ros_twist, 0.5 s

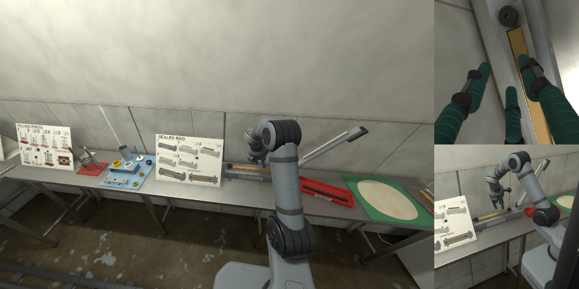R 683 -13 128, 33 -33 -88, -90 -40 -18, 42. Camera 25 180 776, 77 10 -63, 13 -99 0

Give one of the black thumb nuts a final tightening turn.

twist: {linear: {x: -0.007, y: -0.126, z: -0.007}, angular: {x: 0.43, y: 0.68, z: 0.63}}
gripper: {position: 0.042}
